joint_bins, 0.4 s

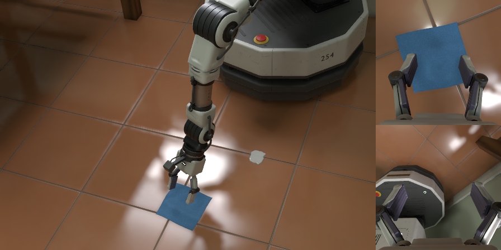R joints 170 0 113 0 -57 0, 447 -248 596, 0 0 -100, 0 -100 0, 96. L joints 89 21 77 -1 15 2, 601 452 60, 42 16 -89, 36 -93 0, 66. Torso joints 83. Camera 880 1447 1403, -22 -66 -72, -91 40 -9

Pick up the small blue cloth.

128 128 128 128 128 128 255 118 127 120 119 130 139 175 128
